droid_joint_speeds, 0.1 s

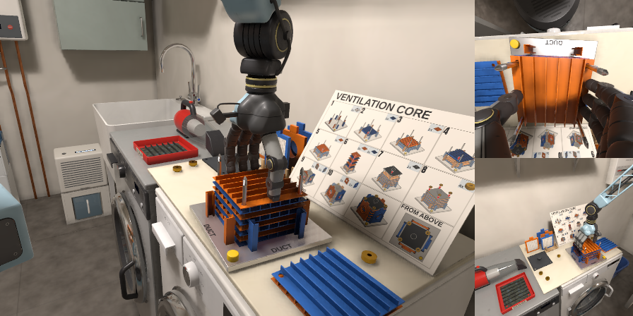R joints 45 27 33 121 -23 38 -61, 579 -163 133, 1 0 -100, 42 91 0, 114, tips 0 -71 176, 30 66 178, 0 66 178, -30 66 178. Torso joints 528. Base. Camera 92 -519 402, 71 60 -36, 65 -76 3

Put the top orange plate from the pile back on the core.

[0.00, 0.00, 0.00, 0.00, 0.00, 0.00, 0.00, 0.23, 0.000, -0.040, -0.001, 0.000, 0.032, -0.001, 0.000, 0.027, -0.001, 0.000, 0.027, 0.000, 0.000, 0.000, 0.000, 0.00]
